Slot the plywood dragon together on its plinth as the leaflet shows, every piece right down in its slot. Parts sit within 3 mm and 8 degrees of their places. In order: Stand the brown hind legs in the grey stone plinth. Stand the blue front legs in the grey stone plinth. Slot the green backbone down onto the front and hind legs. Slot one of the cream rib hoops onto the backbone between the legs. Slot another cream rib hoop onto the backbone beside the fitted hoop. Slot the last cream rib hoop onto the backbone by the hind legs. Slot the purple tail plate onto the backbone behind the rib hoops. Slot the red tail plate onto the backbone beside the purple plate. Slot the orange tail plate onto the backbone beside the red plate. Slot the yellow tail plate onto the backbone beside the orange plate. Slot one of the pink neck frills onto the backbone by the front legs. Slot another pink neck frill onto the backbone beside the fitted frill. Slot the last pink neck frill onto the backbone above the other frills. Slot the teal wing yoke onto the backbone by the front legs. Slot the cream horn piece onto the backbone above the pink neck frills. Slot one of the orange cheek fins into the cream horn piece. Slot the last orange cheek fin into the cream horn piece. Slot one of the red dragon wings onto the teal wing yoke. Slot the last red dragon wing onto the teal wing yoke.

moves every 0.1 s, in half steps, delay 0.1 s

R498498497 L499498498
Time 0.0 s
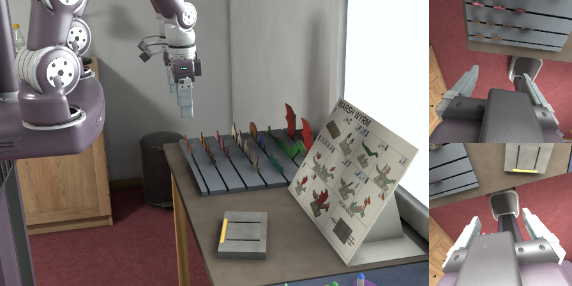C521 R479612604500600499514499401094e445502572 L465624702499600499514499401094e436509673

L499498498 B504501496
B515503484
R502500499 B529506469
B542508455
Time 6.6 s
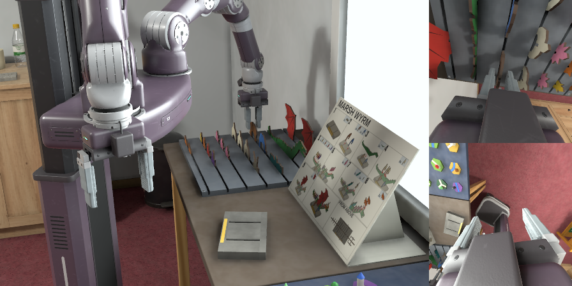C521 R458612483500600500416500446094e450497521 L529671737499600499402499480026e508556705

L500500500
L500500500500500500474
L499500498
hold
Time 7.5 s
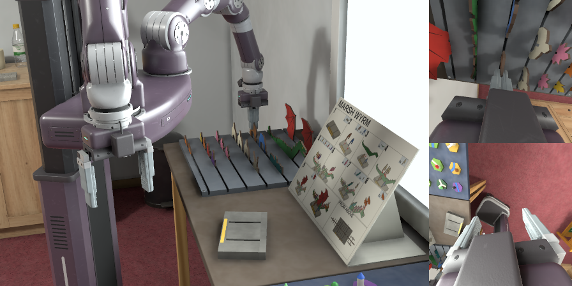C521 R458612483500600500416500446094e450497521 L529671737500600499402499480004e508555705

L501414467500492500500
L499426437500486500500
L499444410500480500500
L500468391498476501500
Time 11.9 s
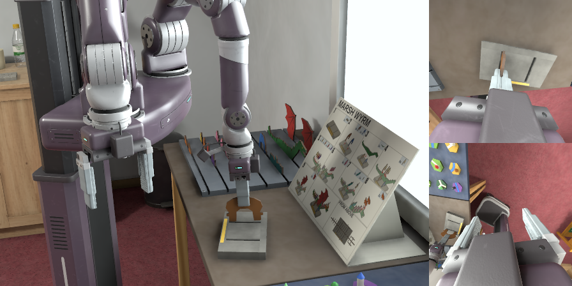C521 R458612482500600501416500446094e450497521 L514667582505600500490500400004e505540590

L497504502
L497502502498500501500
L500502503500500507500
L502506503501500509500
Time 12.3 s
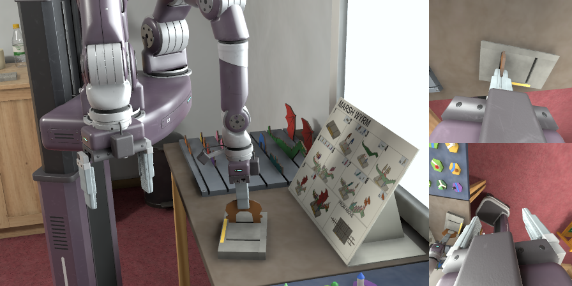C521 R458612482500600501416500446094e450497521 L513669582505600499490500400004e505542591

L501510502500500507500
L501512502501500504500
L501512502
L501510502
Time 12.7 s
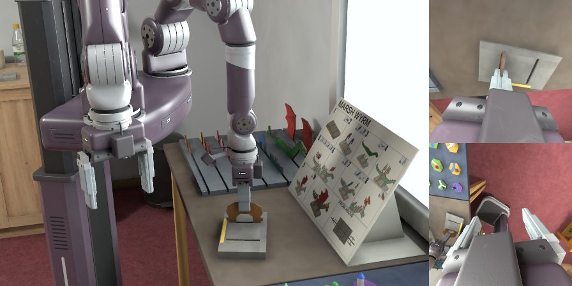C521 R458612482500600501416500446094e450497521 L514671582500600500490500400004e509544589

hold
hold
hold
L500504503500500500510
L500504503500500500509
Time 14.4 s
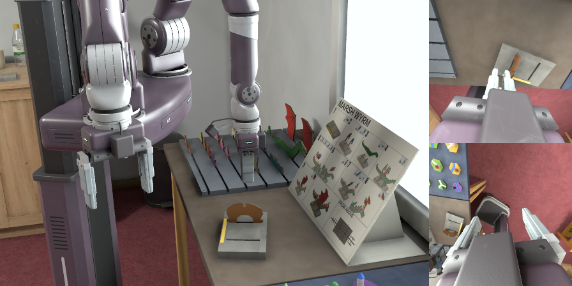C521 R458612482500600501416500446094e450497521 L517655595500600499510499401013e510529602

L512500575502470499500
L505500538502484499500
hold
hold
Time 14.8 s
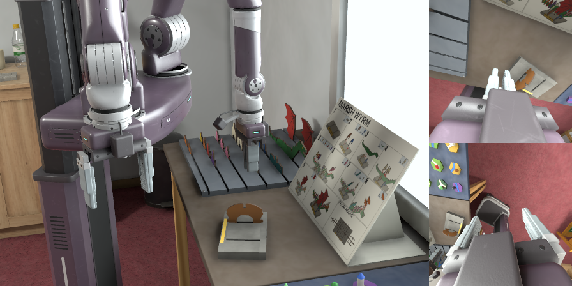C521 R458612482500600501416500446094e450497521 L520655610500600499530499405013e512528615

hold
hold
hold
hold
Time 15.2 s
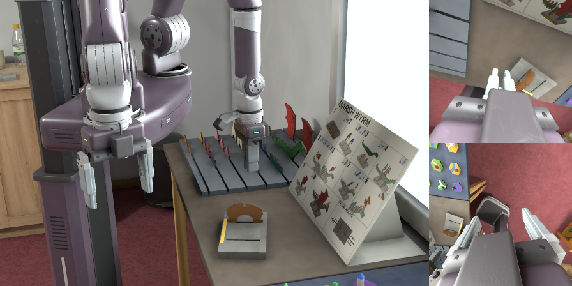C521 R458612482500600501416500446094e450497521 L520655609500600500531500405013e512528614

hold
Le490502507
Le475506516
Le503500500
L504498522500492500513e505500516
L509500557500476500500
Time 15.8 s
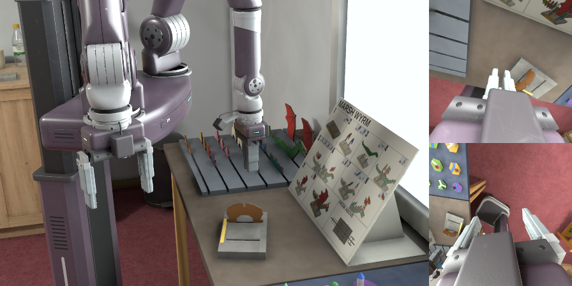C521 R458612482500600501416500446094e450497521 L520655610500600500531500405013e512528614

L514500584500464500500e513500569
L516498594500462500500
L516500594500462500500e517498574
L515500593500460500500e517500574
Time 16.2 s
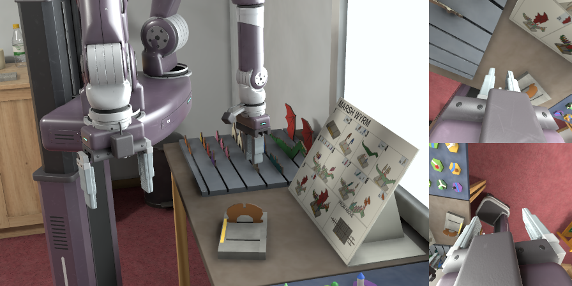C521 R458612482500600501416500446094e450497522 L523655627500600499553499415026e514528627

L514500591503462500500e517500572
L515500593503462500500e517502572
Re501494494 L516500594503460500500e447516563
L516500594502460499500
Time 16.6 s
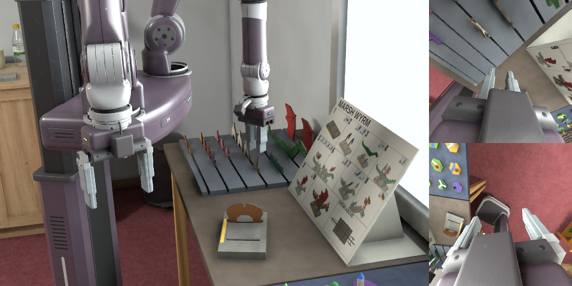C521 R458612482500600501416500446094e450497521 L526655645500600498574499433026e517528644

L510496616507456503500
L508496627508452501500
L511500608504456502500
R501498502 L516500594503460500500
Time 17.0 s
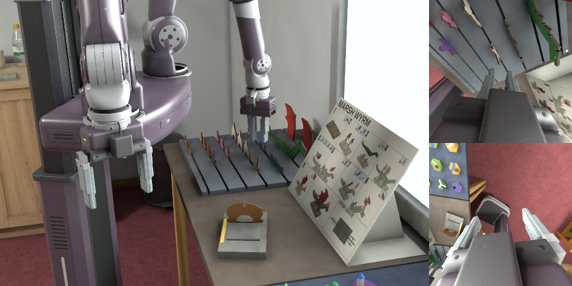C521 R457612482500600501416500446094e450497521 L529655665500600499590499457026e509531656

L515498593503462500500
L512498592503462500500
L511500591503462500500
L512502592502462499500
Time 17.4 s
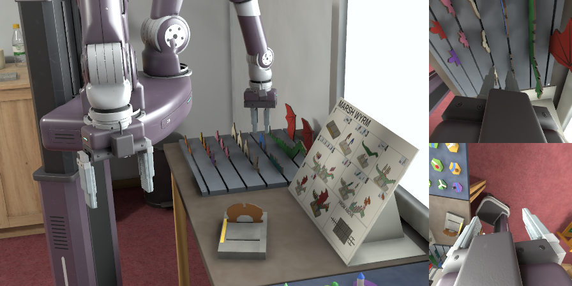C521 R458612482500600501416500446094e450497521 L532655684500600499599500484026e509534667

L512508592502462499500
L512514592502462499500
L512526578501466502500
L508538556500476500500
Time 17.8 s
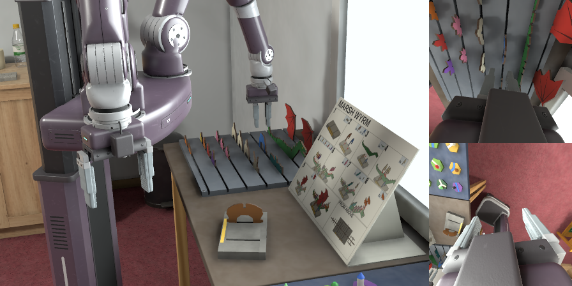C521 R458612483500600501416500446094e450497521 L534658703500600499599500512026e508539678

L506534533502486499500
L502518513
hold
hold
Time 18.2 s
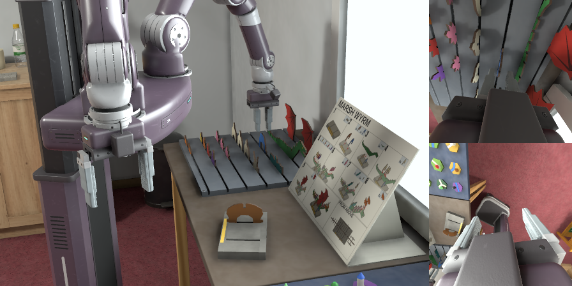C521 R458612483500600500416500446094e450497521 L535663709500600499598501520026e510546684

hold
L499508498
L497518500
L497528500
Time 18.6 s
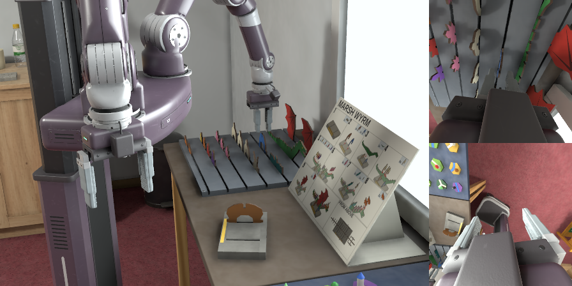C521 R458612483500600500416500446094e450497521 L535665709500600500598500520026e510547684

L499530498
L499526498
L500518500
L500510500
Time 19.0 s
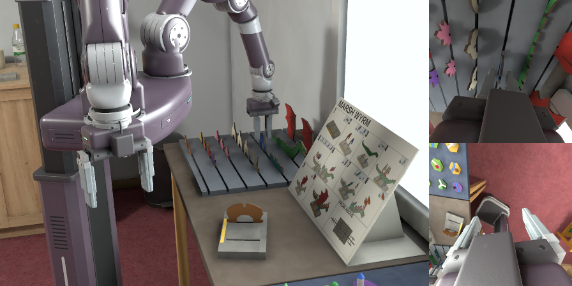C521 R458612483500600500416500446094e450497521 L535671709500600500598500520026e511552685

L499506498
hold
hold
L500498500500500500474
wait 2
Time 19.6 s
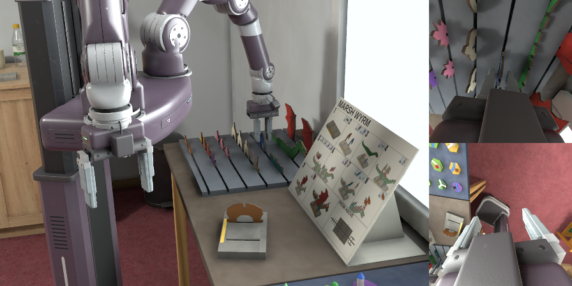C521 R458612483500600500416500446094e450497521 L535672709500600500598500520026e512553685

hold
hold
hold
L500496500
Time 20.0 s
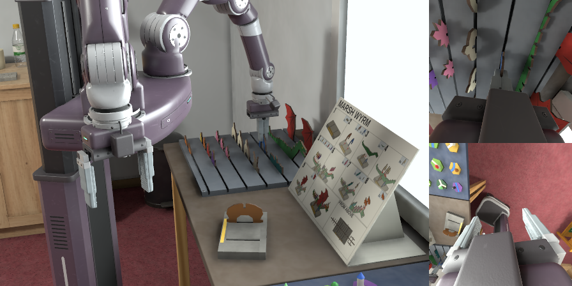C521 R458612483500600500416500446094e450497521 L535672708500600500598500520004e512553685

L500478500
L498456497
L497434482502506499500
L493420463500514500500
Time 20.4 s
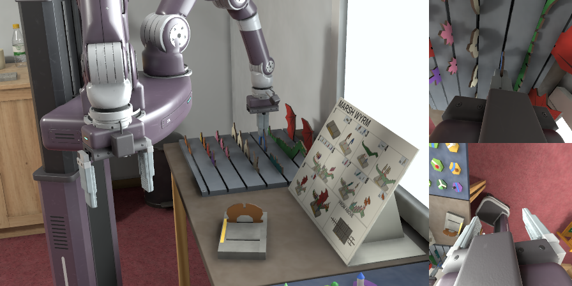C521 R458612483500600500416500446094e450497521 L535666708500600500598500520004e511549685

L489430437498522501500
L486448412498532501500
L484472396498536501500
L483488391498538501500
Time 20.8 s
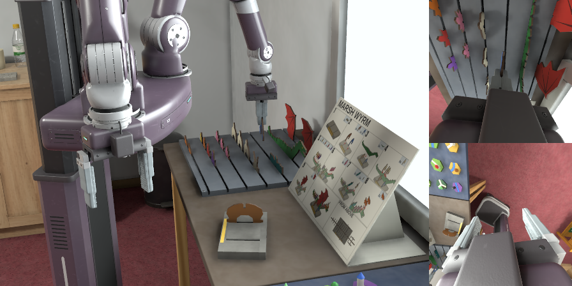C521 R458612483500600500416500446094e450497521 L533653694500600501600500501004e508535675

L483496391498540501500
L483498391498540501500
L483500391497540500500
L480502391497540500500
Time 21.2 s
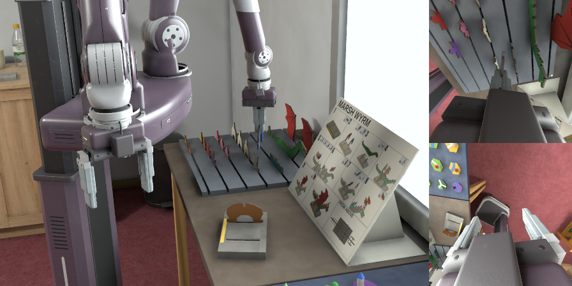C521 R458612482500600500416500446094e450497521 L530652671500600501596500473004e508529662

L480502391498538501500
L482500390498538501500
L482500390497540500500
L480502391496540501500
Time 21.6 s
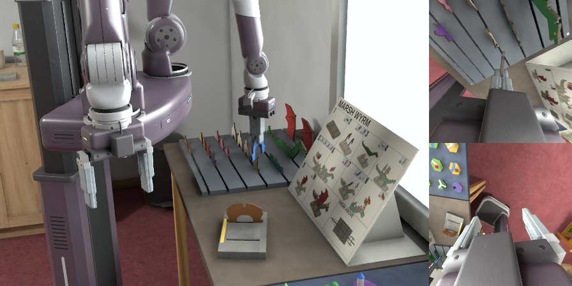C521 R458612482500600500416500446094e450497521 L526652648500600502585501448004e508527647

Re500498500 L480502391497538502500e489502427
L480500391498538501500
L479500389498540501500
L479500392497540502500
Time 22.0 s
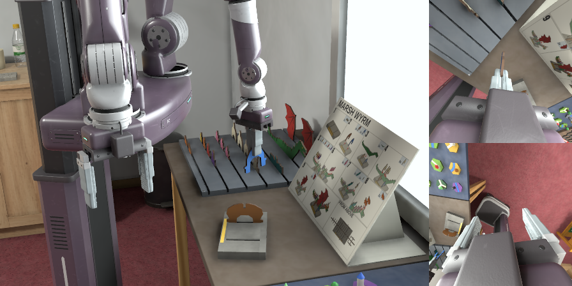C521 R458612482500600500416500446094e450496521 L523652626501600502567501426004e506527632

L480500391496540501500
L479500389497540500500
L479500392498538501500
L478500390498540501500
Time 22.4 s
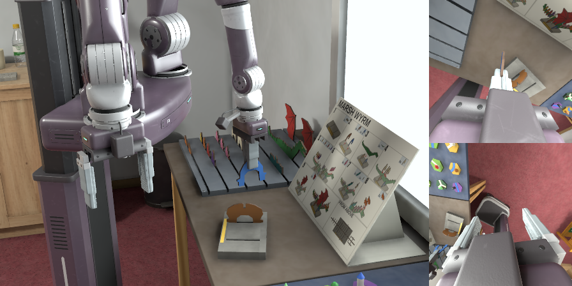C521 R458612482500600500416500446094e450496521 L519652603501600501543501410004e502528617

L480500391497540502500
L480502394497540502500
L480506394498540501500
L479516396498538501500
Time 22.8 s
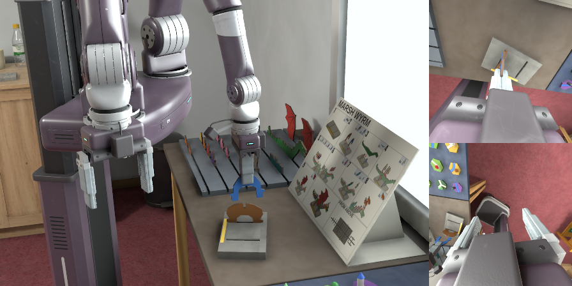C521 R458612482500600500416500446094e450496521 L515652580501600501516501401004e498531604

L482534407498534501500
L484550423498528501500
L489554451498520501500
L494550477
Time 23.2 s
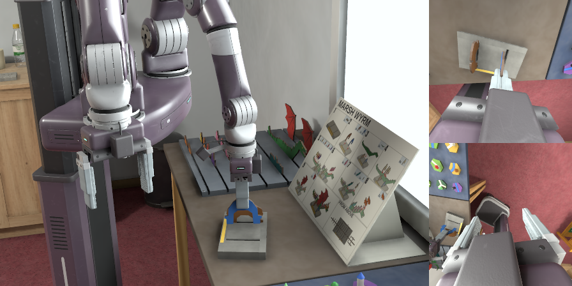C521 R458612482500600500416500446094e450496521 L512660562500600502493502400004e496540591

L498530494497504500500
hold
L498500501
hold
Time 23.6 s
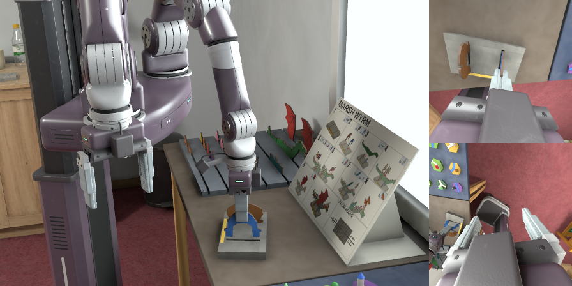C521 R458612482500600501416500446094e450496521 L512666560500600500490500400004e496546588

hold
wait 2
L501500504
hold
hold
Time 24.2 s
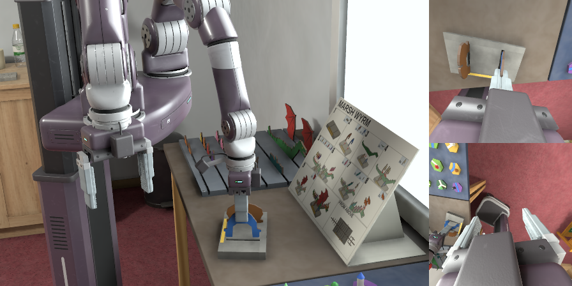C521 R458612482500600501416500446094e450496521 L512666560500600500490500401004e496546588

hold
L504498502500498507500
L504498502502498513500
L503502500501500512500
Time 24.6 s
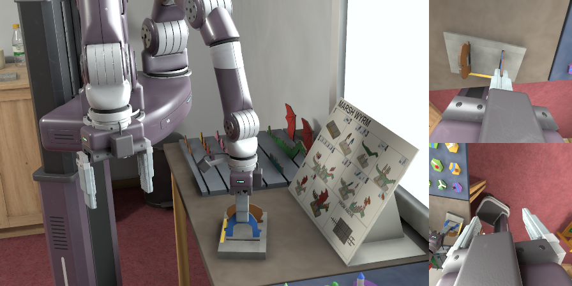C521 R458612482500600501416500446094e450496521 L512666560497600501491500400004e497546588

L500508500
L498510501
L500510503
L501506502
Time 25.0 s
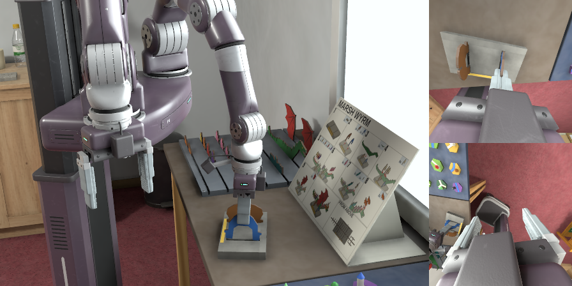C521 R458612482500600501416500446094e450496521 L512668560493600501490501400004e499548588

L504502502
L501502502499500496500
L498506501500500490500
L497508502499500488500
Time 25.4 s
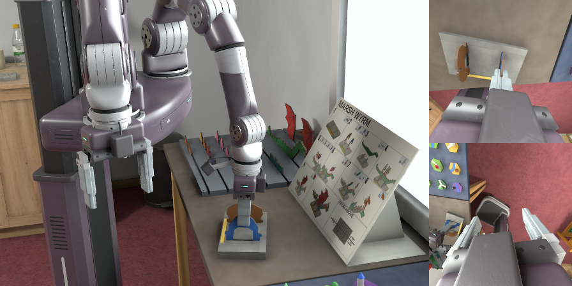C521 R458612482500600501416500446094e450496521 L512669560495600501491501400004e499549588

L497510502
L498512501499500498500
L498512501
hold
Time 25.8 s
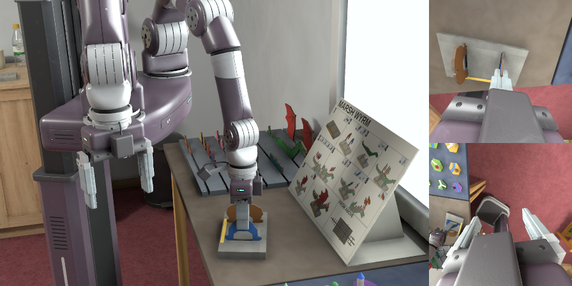C521 R458612482500600501416500446094e450496521 L512671560499600501491501400004e498551587

hold
hold
L500502503500500500510
L500502503500500500509
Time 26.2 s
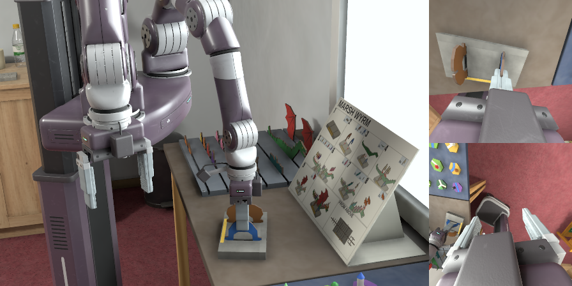C521 R458612482500600501416500446094e450496521 L512671560500600501491501400007e497551586

L498496501
L498472501
L500446503
L501434504500498500500
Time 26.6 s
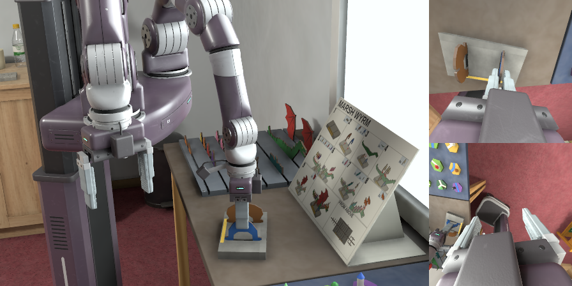C521 R458612482500600501416500446094e450496521 L512668560500600501491501400013e497549587

L502438513500496500500
L511452539500486500500
L519468568500474500500
L526482590500466500500
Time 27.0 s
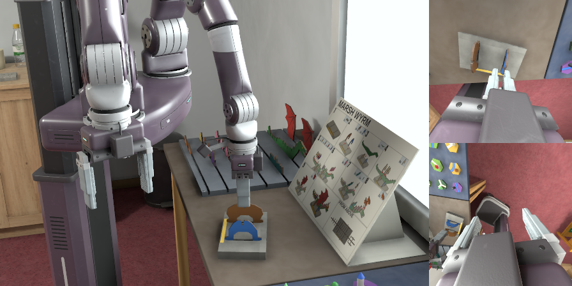C521 R458612482500600501416500446094e450496521 L514657566500600500498500400013e496538592

L530490599500462500500e521478556
L531496604500462500500e525484558
L530500607500460500513e526488560
L531500608502460499500e528490559
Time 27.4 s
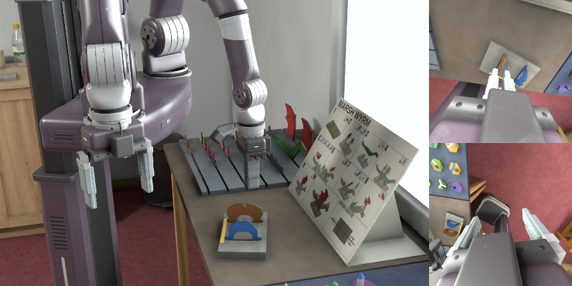C521 R458612482500600501416500446094e450497521 L520655586500600499525499403014e501533604

L530500607503460500500e526494560
Re499504508 L530500607503460500500e516498533
Re499504508 L530502609502460499500e527496564
L532500610500460500500e526496570
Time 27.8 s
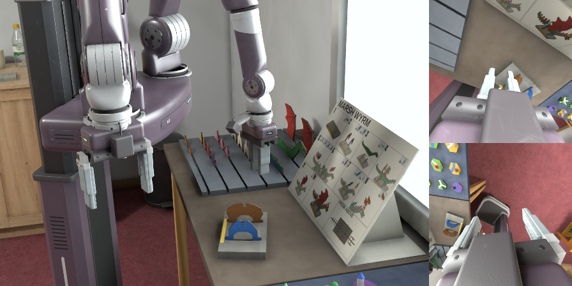C521 R458612482500600501416500446094e450497521 L526655608500600500551500414026e507531617

L532498610502460499500e523498570
L531500608503460500500e523502570
Re500498500 L530500609503460500500e516504570
L529500608502460499500
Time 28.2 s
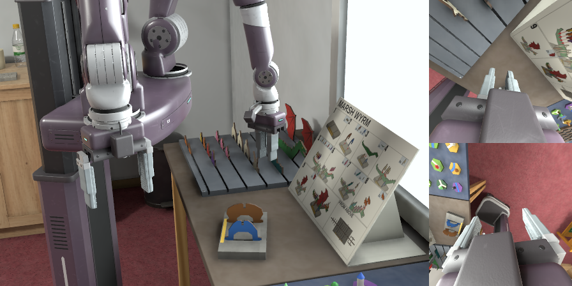C521 R458612482500600501416500446094e450497521 L532655630499600499574500433026e512531632

L530500609502460499500
L531500608503460500500
L531500608503460500500
L530500607504460499500
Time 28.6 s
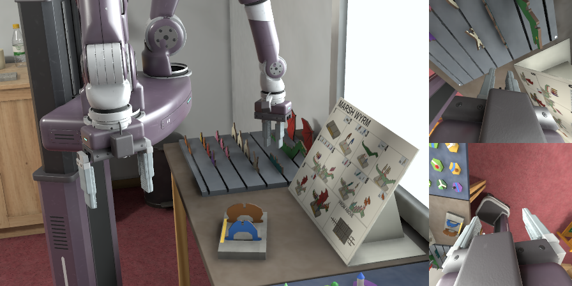C521 R458612482500600501416500446094e450497521 L539655652499600499590500457026e514532647

L529500608503460500500
L529500608503460500500
L530500607502460499500
L530504607502460499500
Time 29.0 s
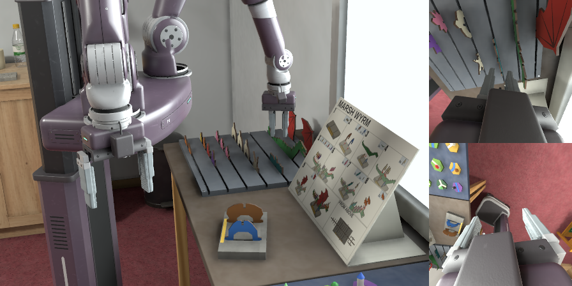C521 R458612482500600501416500446094e450497521 L545655674500600499599500484026e516535661

L529510605503460500500
L528528601503462500500
L526544590502466499500
L517556562502476499500
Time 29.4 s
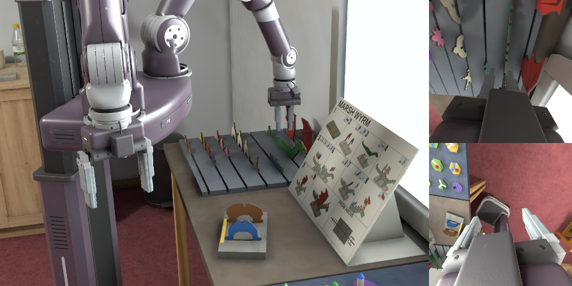C521 R458612482500600501416500446094e450497521 L551659695499600499599501512026e518542673

L509556533502488499500
L502536513
hold
hold
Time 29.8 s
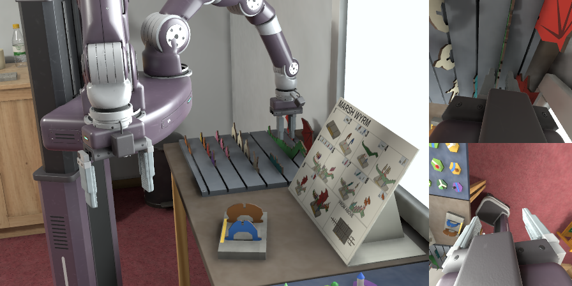C521 R458612483500600500416500446094e450497521 L553668701500600499598500520026e521553679

hold
hold
hold
L498510501
L497522500501500502500
